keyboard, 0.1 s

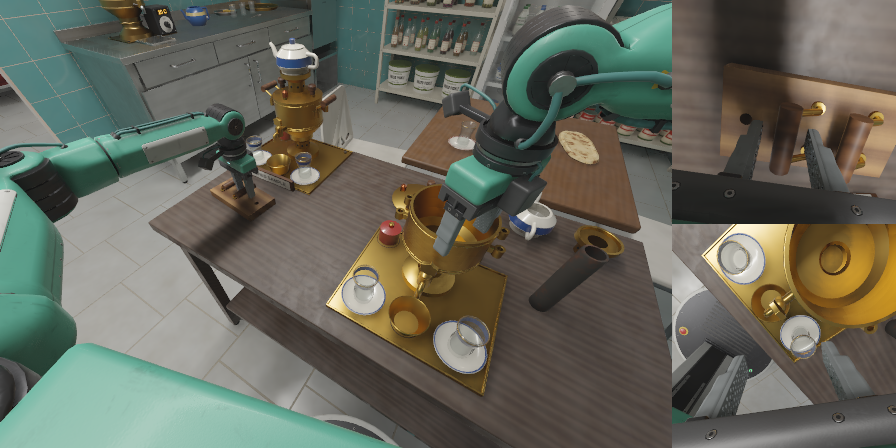R 177 277 248, 0 100 1, 86 0 51, 70. L -267 503 624, -1 100 0, -78 -1 62, 40. Base. Head 15 46. Camera 1277, 0 72 69, 100 0 0

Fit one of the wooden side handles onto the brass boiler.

L> x33
